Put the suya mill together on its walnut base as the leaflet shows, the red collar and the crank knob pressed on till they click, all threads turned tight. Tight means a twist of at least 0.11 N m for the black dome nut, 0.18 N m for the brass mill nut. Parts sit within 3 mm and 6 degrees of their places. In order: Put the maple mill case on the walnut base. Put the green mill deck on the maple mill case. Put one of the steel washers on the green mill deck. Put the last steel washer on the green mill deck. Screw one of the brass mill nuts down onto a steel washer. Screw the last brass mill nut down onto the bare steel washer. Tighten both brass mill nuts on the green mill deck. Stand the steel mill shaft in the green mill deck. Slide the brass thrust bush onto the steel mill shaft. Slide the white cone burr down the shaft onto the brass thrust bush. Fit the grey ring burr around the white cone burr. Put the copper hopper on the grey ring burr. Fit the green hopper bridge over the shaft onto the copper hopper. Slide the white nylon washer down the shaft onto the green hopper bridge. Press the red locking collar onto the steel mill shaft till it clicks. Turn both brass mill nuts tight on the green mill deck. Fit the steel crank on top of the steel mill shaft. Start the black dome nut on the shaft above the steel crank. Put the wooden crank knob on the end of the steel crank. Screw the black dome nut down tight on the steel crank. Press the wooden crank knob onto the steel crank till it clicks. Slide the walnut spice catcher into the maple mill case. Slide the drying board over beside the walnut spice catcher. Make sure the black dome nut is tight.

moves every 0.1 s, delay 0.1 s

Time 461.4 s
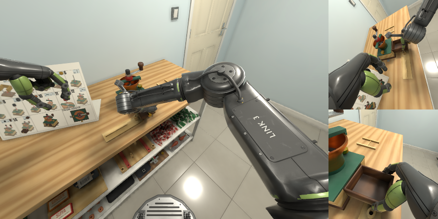C546 R475610355476590536580498560083t515498624i523597625m506597625r490543556l478542551e537543308 L422557309501600501459501409034t515477624i524429625m506428625r490459566l478461559e368549241 E500546

R500499502500497500500e502506501
R499498503500497500500e504506501
R500498504500497500500e503505501
R499498505501497501500e503505501
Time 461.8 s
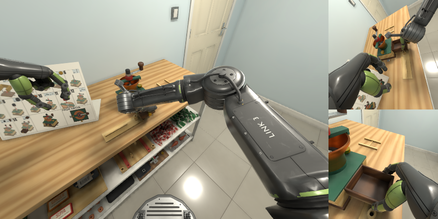C546 R474610356475590535578498563083t514499624i523597625m506597625r490543556l478542551e538545308 L422557309500600500459501409034t515477624i524429625m506428625r490459566l478461559e368549241 E500546

R499499505501497500500e502506501
R500499504500497500500e503505501
R501499502e500505501
Re499502500
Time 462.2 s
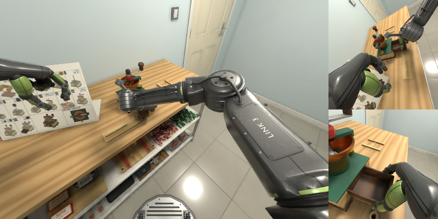C546 R474611358473590534575498566083t514498624i523597625m506597625r490543556l478542551e540548309 L422557309501600501459501409034t515477624i524429625m506428625r490459566l478461559e368549241 E500546

hold
hold
R495498505e495508499
R490498512e489515498
